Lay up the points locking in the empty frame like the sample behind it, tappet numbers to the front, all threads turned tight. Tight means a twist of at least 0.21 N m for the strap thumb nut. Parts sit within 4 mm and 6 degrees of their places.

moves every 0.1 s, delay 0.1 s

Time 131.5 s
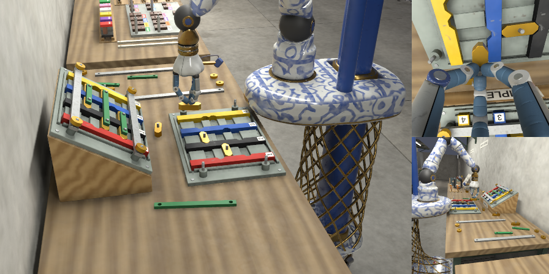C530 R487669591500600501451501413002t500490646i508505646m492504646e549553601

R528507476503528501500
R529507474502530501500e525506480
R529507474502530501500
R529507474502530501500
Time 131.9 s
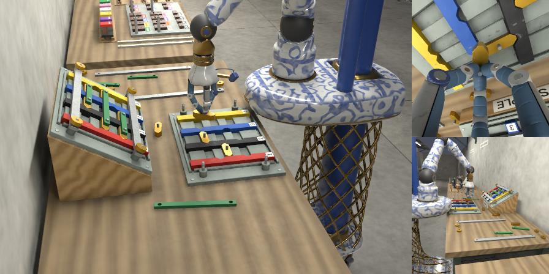C530 R499672580499600505420502441002t500490646i508505646m492504646e560555593

R529508475502530502500
R530508475502530502500
R530507475502530502500e531515481
R529507475502530502500
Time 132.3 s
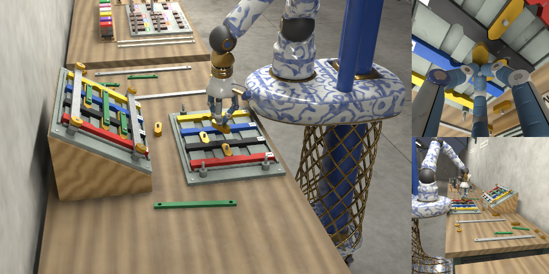C530 R511675569498600508402500481002t500490646i508505646m492504646e572561585

R528507475502530503500
R525506478502527503500
R522505482502522502500i486489490m514492491
R515504488501515501500
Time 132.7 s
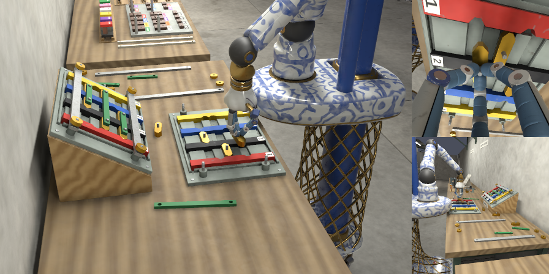C530 R523678559498599512403495523002t500490646i508504646m492504646e584567579

R507502494500508501500
hold
hold
hold
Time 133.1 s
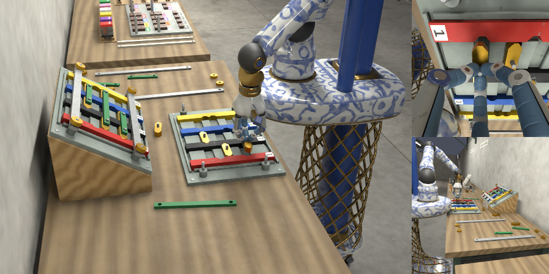C530 R526679556498599512406494533002t500490646i508504646m493504646e585569578

hold
hold
R500498500
hold
hold
